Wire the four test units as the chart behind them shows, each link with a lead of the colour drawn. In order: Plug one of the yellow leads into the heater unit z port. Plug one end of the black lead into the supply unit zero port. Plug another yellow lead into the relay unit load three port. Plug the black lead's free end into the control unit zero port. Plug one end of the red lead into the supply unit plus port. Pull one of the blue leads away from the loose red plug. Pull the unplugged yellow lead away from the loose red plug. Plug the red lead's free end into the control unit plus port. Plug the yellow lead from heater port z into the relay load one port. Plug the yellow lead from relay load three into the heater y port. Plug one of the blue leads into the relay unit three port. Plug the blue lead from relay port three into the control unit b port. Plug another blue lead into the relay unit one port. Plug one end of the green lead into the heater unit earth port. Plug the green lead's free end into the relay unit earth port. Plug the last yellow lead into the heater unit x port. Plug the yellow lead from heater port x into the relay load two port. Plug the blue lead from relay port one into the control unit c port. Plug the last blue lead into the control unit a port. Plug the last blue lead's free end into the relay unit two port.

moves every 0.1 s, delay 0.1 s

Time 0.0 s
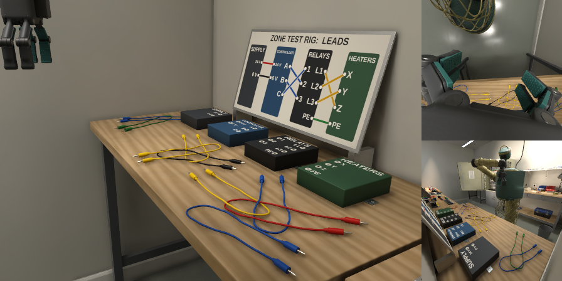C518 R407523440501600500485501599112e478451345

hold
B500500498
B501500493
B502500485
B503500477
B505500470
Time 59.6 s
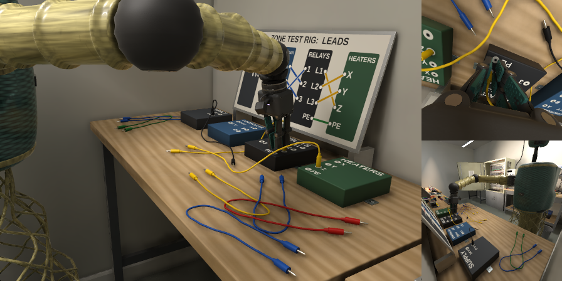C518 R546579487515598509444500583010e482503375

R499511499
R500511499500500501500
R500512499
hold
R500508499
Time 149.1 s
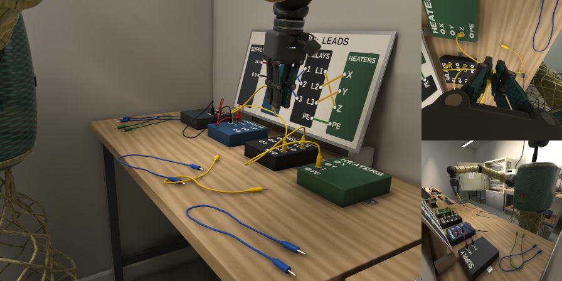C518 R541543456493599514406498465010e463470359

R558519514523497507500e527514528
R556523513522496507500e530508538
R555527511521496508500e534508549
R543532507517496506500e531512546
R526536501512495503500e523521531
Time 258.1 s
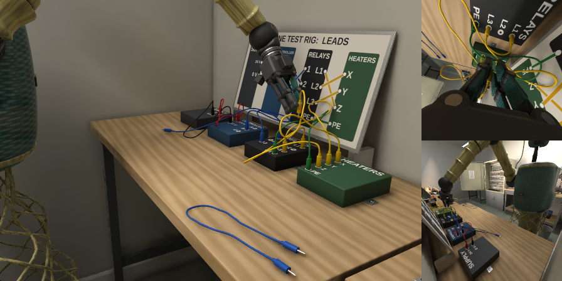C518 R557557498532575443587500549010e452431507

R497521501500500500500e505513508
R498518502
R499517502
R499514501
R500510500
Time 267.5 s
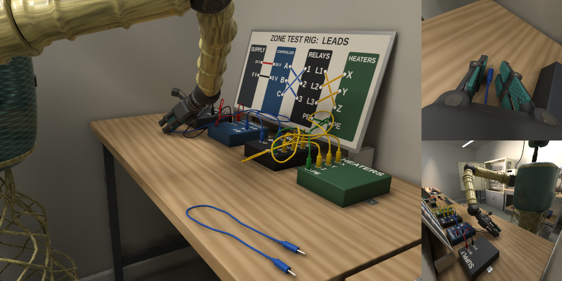C518 R460591575437562547560500580028e498482452

R499502501500500500491
hold
R499503501
hold
R499502501500500500490
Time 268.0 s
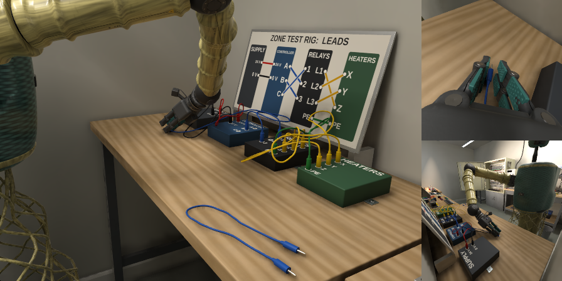C518 R460591575437562547560500580019e498482452

R499502501500500500490
R499502501500500500489
hold
hold
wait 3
R499490500
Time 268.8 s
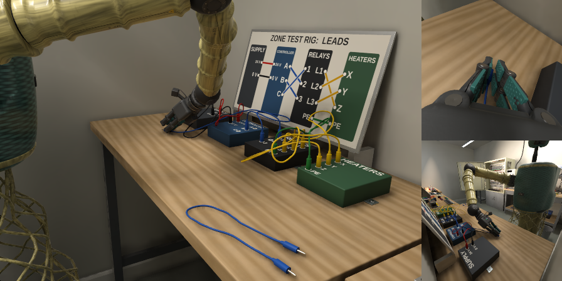C518 R460591576437562547560500580010e498482452

R498475500499500499500
R498457500499500498500e491464494
R498445500498501497500e487455492
R498438499497501497500
R499437496497501497500
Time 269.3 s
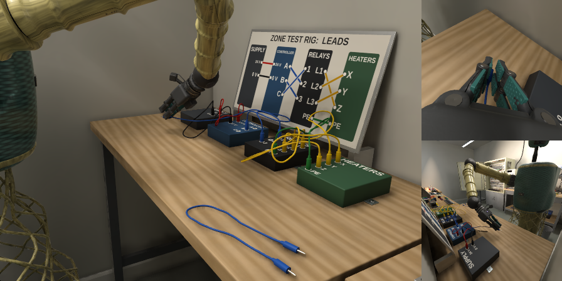C518 R459575576439564547561499580010e494468450

R498440486497502497500
R499445474498503498500e477456465
R501456459499504498500e480467450
R503470447499505499500e480476441
R503483440499505500500e481484437
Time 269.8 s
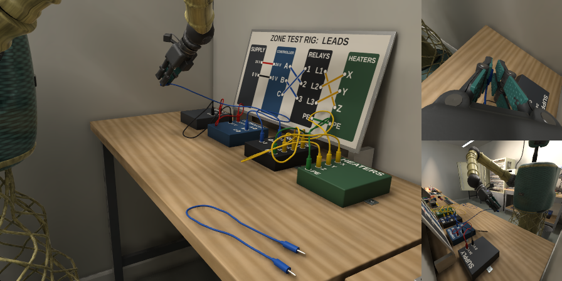C518 R459545565446569547565499576010e481442434

R504492438499505500500e480490437
R505497437498505499500e477492438
R505500436497505498500e473492441
R504501436495505496500e466486447
R506501437492505494500e461480456
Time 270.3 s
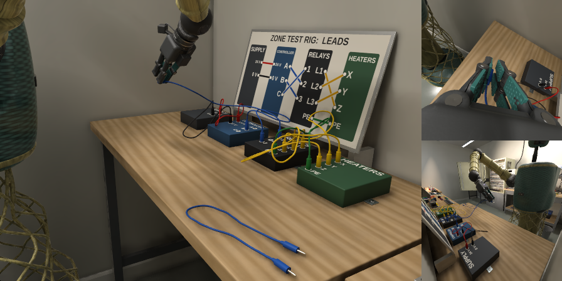C518 R461539531452571552573499569010e469436400

R518503445489506491500e461472475
R533505457486507490500e467465500
R549508480484507489500e483464532
R559510502484506489500e498467557
R561510515481505487500e506472572
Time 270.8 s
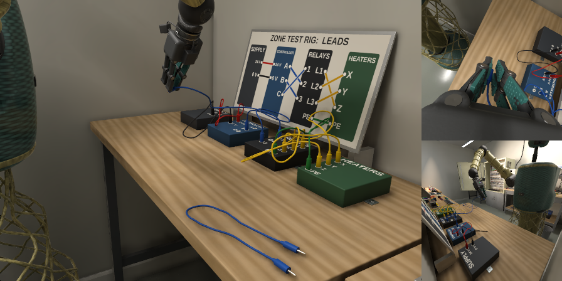C518 R475541506470586542580500560010e452423391

R556509519478504484500e508479576
R548507522476503483500e507483580
R541506527475503483500e506489583
R536504534475502482500e506497586
R532503540475501483500e507506585
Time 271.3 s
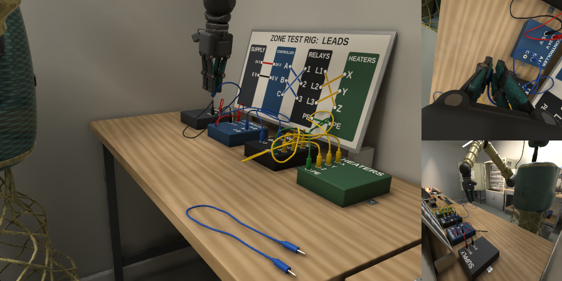C518 R504545517498600501585501553010e457413438

R527503541477502485500e505511583
R523504539479502486500e497511585
R520510538480501487500e490515590
R516522539481501488500e490525593
R513534536483501489500e493534586
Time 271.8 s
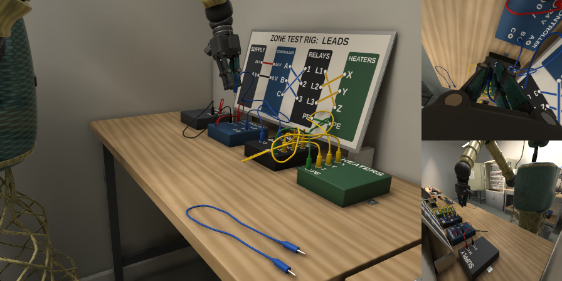C518 R517547535520591465586501551010e457418474

R507541524489501492500e498534562
R501540512494500496500e502529538
R498529505e503520522
R498520503499500499500e503513513
R499517503e504511508
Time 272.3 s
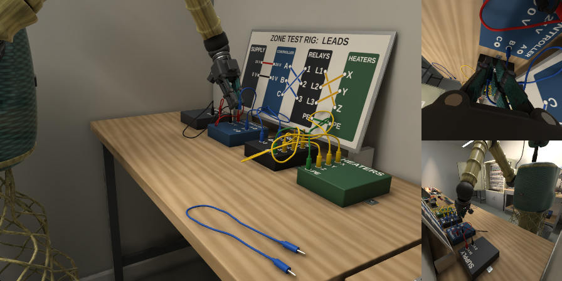C518 R520564546529581448587500549010e457433503

R500518501
R500514500
R500509500
R499505500
R499503500
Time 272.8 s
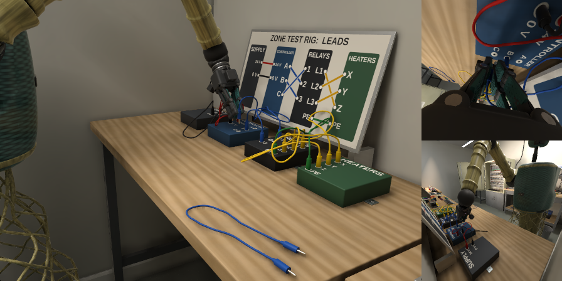C518 R520572547529580448587500549010e458438506

hold
hold
hold
R499506502
R499511503
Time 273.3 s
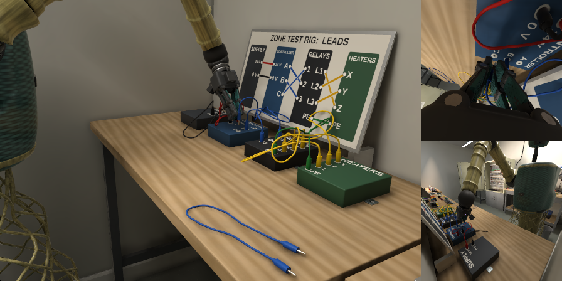C518 R520573547529580448587500549010e458438507

R500512503
R500509501
R499507500e505505499
R500505500e505504498
R500504500e502503500
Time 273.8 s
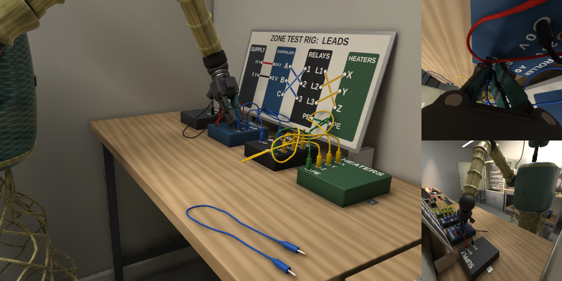C518 R519578547529580448587500549010e460442509

R500503500e500502501
Re501501500
hold
hold
hold
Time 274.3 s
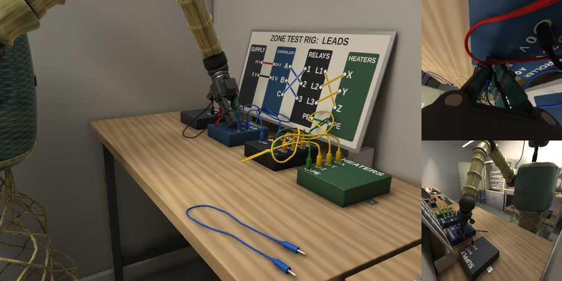C518 R520579547529580448587500549010e460443509

R500501500505500503500
R500502500510500506500
R500501499514500508500
R500501500516500509500
R499499501517500509500e523496451
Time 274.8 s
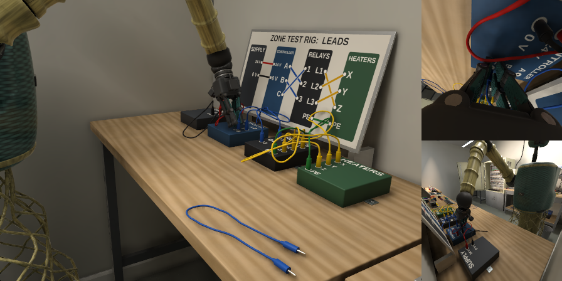C518 R520580547522589461587500549010e465440500

R499499500517500509500
R500500500516500509500
R501502500513500508500
R500506500508499505500
R499510501
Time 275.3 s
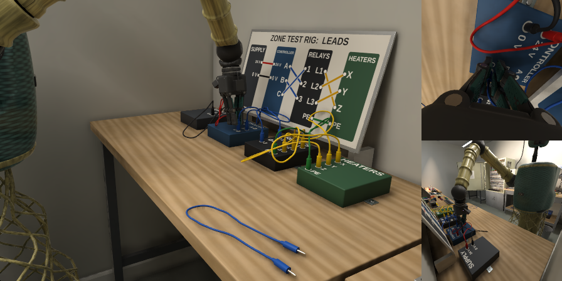C518 R520579547509598485587500549010e475440477

R499511501501500501500
R499510501
R500511501
Re506508497
R500507500
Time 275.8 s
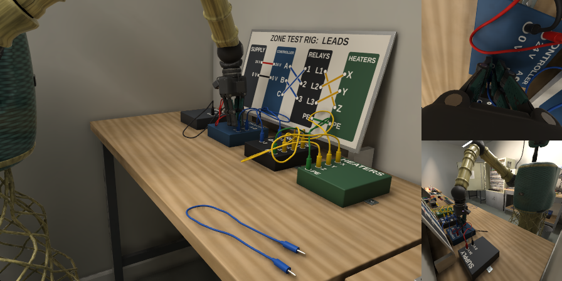C518 R520580547509599485587500549010e476441476

R499504500
R499503500
hold
hold
R499502501501500501510
R499501501501500501508
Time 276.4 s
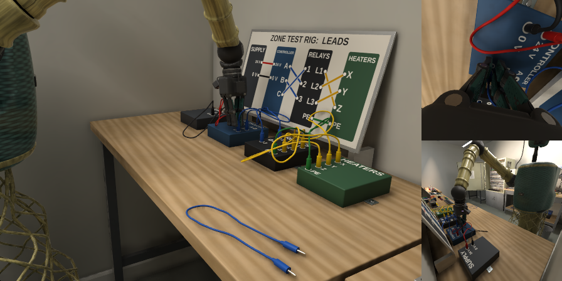C518 R520580547508599486587500549010e476441475

R500500500
R500496500500500500508
R498487504
R495476507e494489496
R493462505500498500500e491482487
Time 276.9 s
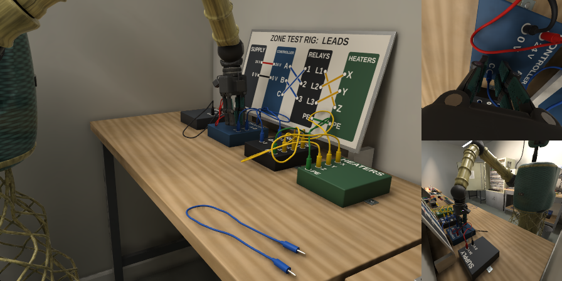C518 R519578548508599487587500549028e476440474

R494450499501495501500e489476477
R497446485503491502500e490474460
R501450471503487503500e494478445
R503461459504481504500e500489432
R504473454505477505500e505501425
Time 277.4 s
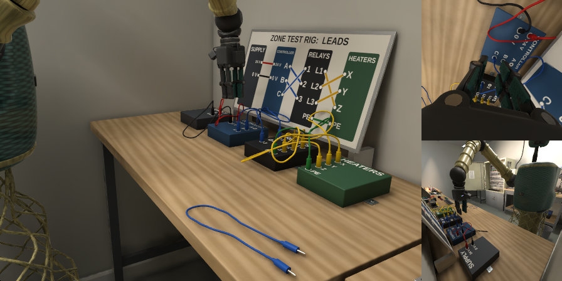C518 R518553543507599491580500560027e471428457

R504488453505475507500e509513427
R504498456505473507500e511522434
R504505458504473508500e511527441
R503508458503473508500e510529447
R503508458502473508500e508529453
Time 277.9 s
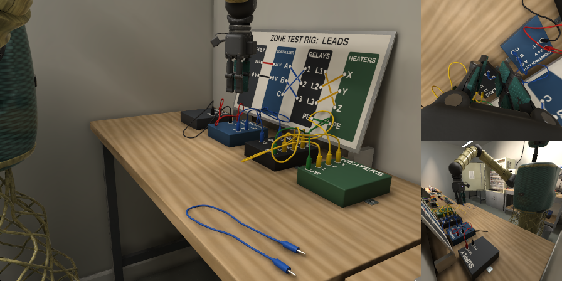C518 R520546519498600502544500590027e475435420

R503508458502474508500e505528459
R503507459501474508500e503526465
R503507459500473508500e503524470
R503507458499473509500e502521476
R503508458498473509500e501518480
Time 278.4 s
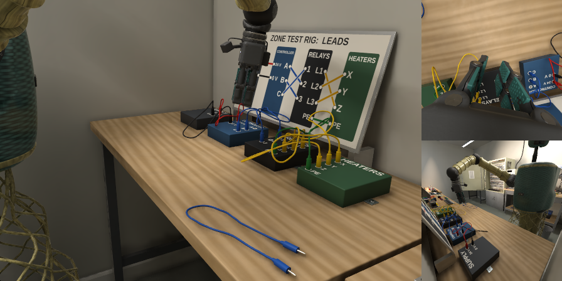C518 R521550496482598500496499600027e477450397

R503507459497473508500e501515484
R503507459496473507500e500511487
R503507458496473507500e499509489
R503507458495473507500e499508491
R503507458494473506500e498506491
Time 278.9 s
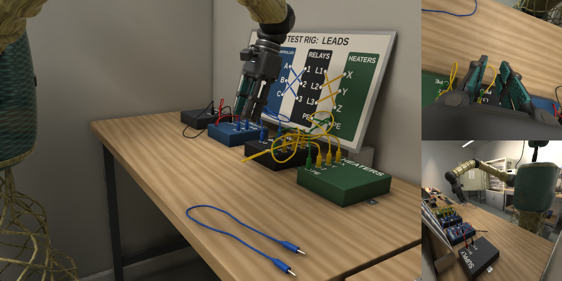C518 R523555473472594484448499585027e477458388

R504507458493473505500e498504492
R504506458492473505500e497503491
R503506458492473504500
R504507458492473503500
R505507458491473503500e492501486
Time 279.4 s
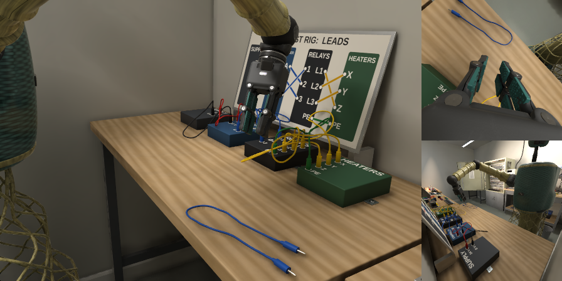C518 R525559449476588460413499550027e475461381

R505506458491473502500e490503483
R505506458491473501500e488502480
R504506458491473500500e485503476
R504506458491473499500e482504473
R505507458491473498500e478507468
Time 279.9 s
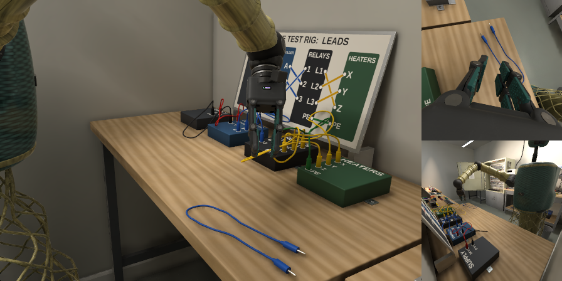C518 R527563426498580440400499502027e468463370

R506506458491473497516e475511464
R505507460492474496500e471516461
R505508462492475496500e468521459
R505514467493477496500
R505522471494478495500
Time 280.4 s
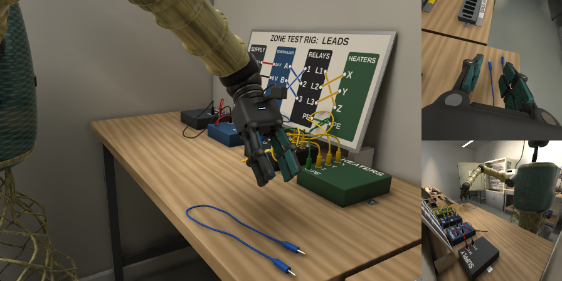C518 R530567404532570436411500455043e454471350

R505528478495480495500e482506483
R504533486496485496500e497496499
R503532494497490497500e505502503
R501526499498494498500e504511499
R500514500499496499500
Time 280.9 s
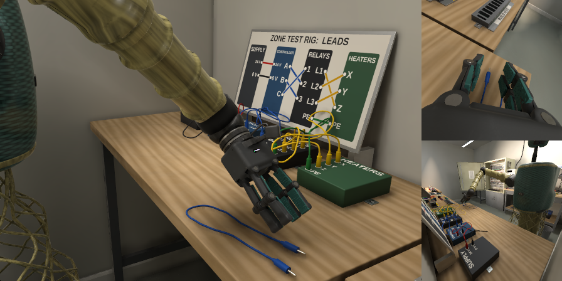C518 R533582393555562445429500429043e447477343

R500506500
hold
hold
hold
hold
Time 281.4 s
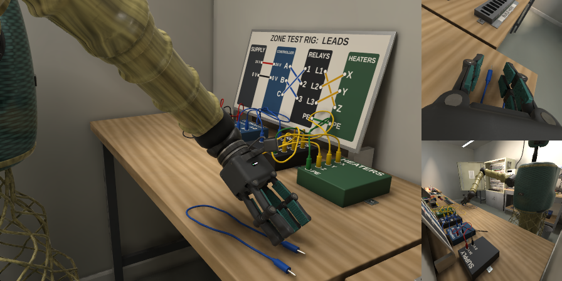C518 R533587393557562446432500427043e448479342

hold
R499498502
hold
hold
hold
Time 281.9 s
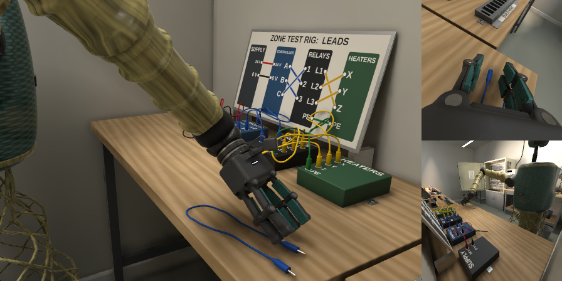C518 R533586393557562446432500427043e448479342

R502505499500502500484
R503510498500503500500e506511502
R503511497500502500500
R502508496
R501505498
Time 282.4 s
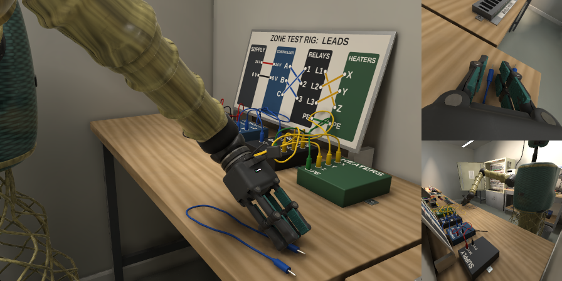C518 R534590392556562444429500429027e450481343

R500504499
R500504499500500500490
R500505499
hold
hold
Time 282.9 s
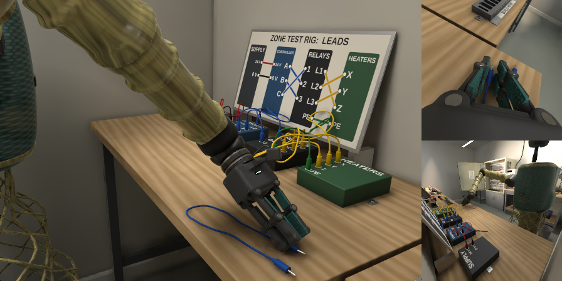C518 R534590391556561444430500429018e450482343

R500505499501500500491
R500505499501500500491
R501504500501500500489
hold
hold
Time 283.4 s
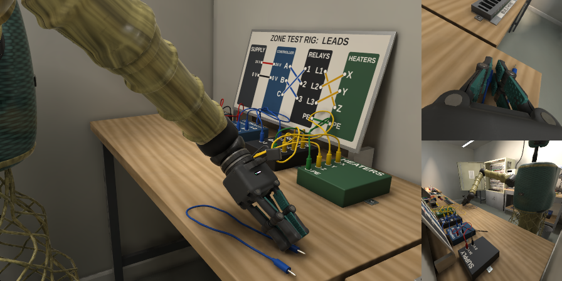C518 R534590391556561444429500429010e450482343

hold
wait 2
R501492500501502501500e496498497
R501478500502504502500e492491496
R501458501503508503500e490481498
R500445505504512503500e492475502
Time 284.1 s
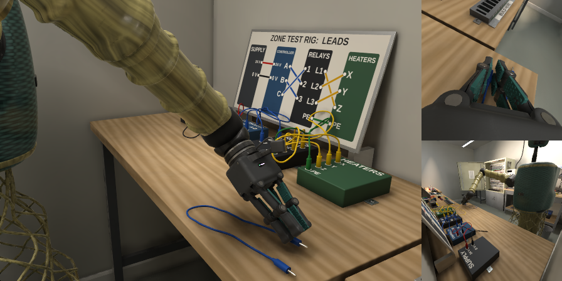C518 R535585391553564443427500432010e448480342

R493445515506519505500e499477507
R484451526508524506500e507480513
R476463535510526506500e513481518
R471473540511526506500e515483520
R469482543511526505500e515486519
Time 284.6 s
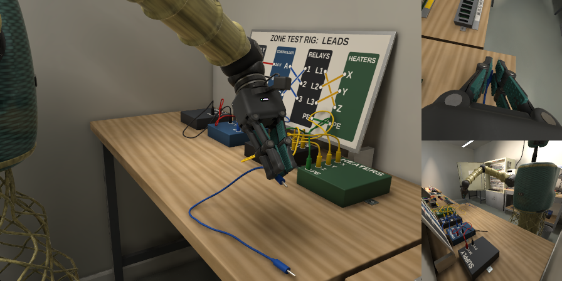C518 R528560402524576439406501465010e449469347

R470486544512527503500e513489517
R471488544512527502500e511491515
R471489546512527501500e509493512
R471489548513527500500e507494510
R472489548513527498500e505495508
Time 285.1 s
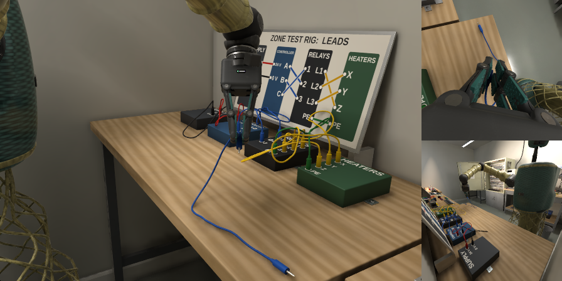C518 R512553426495588453401501513010e455463355

R471490548512527497500e503496505
R471491548512527496500e501496503
R470492548511527495500e499495502
R469491548511527494500e498494502
R471491548510527493500e499491504
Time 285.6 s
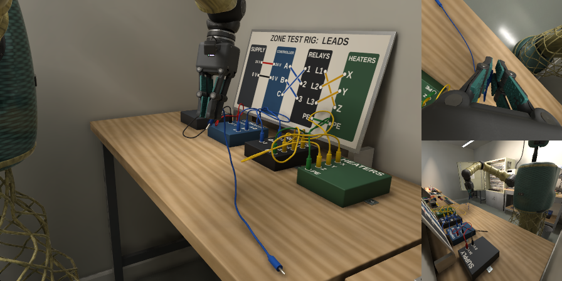C518 R497548452485596478419501559010e457459359

R475492548509527492500e501487509
R482494549509527491500e503482517
R491495551508527490500e506476525
R502495552507526490500e510472536
R512497553505526489500e512469545
